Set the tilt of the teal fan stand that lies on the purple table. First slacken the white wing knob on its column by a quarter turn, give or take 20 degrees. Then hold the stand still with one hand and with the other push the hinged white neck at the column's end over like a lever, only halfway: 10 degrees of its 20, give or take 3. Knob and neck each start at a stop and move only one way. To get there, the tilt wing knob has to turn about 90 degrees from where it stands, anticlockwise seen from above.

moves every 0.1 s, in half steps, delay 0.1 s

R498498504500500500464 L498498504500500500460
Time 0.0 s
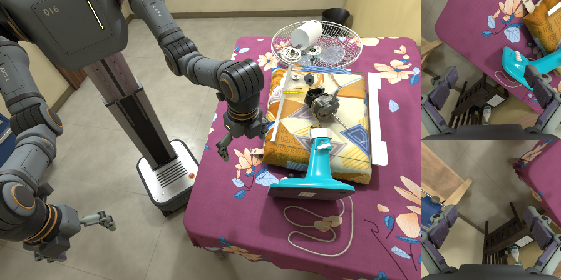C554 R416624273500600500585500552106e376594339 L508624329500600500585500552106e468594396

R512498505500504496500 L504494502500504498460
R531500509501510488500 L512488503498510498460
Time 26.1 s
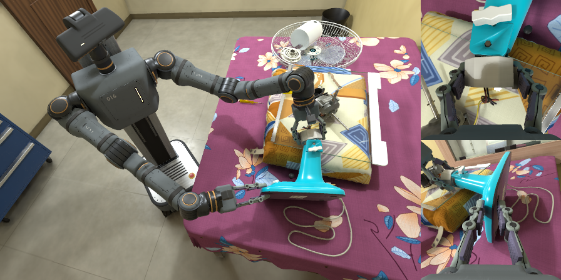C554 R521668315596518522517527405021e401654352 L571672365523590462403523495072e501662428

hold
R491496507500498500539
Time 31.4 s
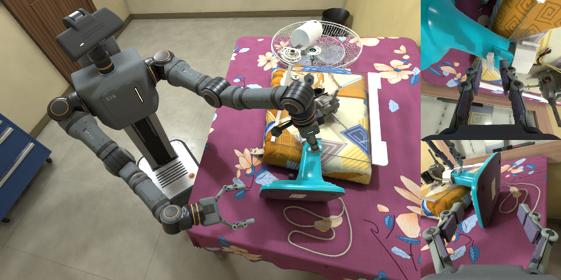C554 R508668306596518523517527405090e395664349 L566657350537593498490507599030e490639402

hold
hold
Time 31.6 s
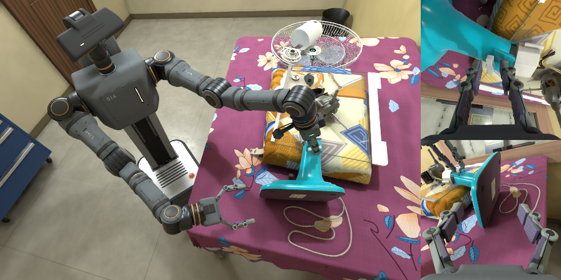C554 R509668306596518523517527405090e395664349 L567661350537593497490507599030e490640402

L496498504500500500482
hold
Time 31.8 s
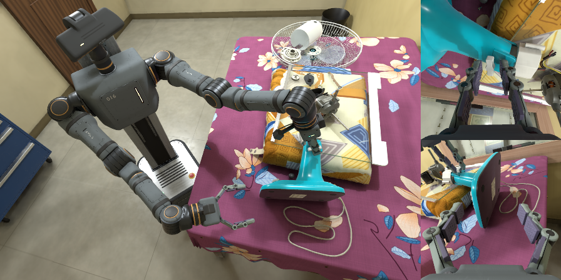C554 R508668306596518523517527405090e395664349 L568662350537593497490507599030e490640402

hold
hold
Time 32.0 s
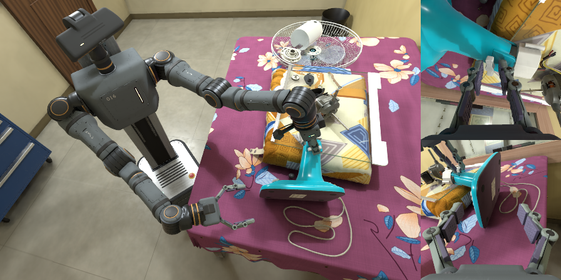C554 R508668306596518523517527405090e395664349 L568662350537593498490507599021e490640402

R496496504
hold
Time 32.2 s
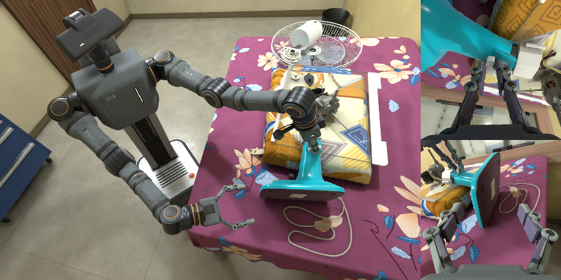C554 R508668306596518523517527405090e395664349 L568662350537593498490506599017e490639402

L496498504500500500493
L496498504500500500504
hold
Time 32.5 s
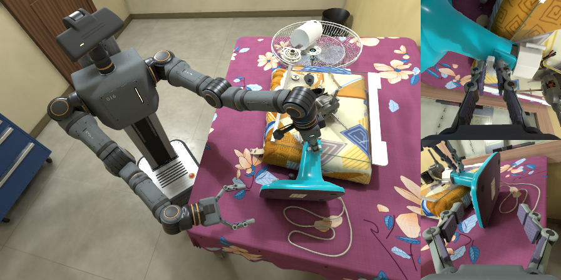C554 R508668306596518523517527405090e395664349 L568662350537593498490506599017e490639402

hold
hold
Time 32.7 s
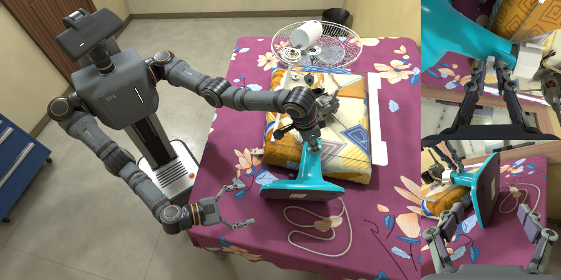C554 R508668306596518523517527405090e395664349 L568662350537593498490506599017e490639402

hold
hold
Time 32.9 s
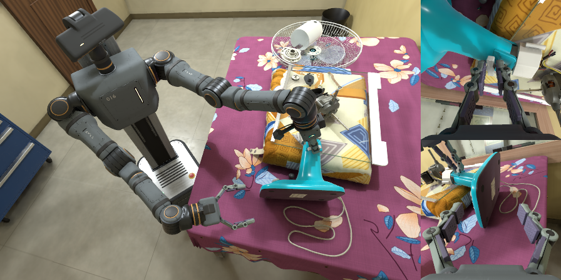C554 R508668306596518523517527405090e395664349 L568662350537593498490506599017e490639402

L496498502510528499500
L496498502520558498500
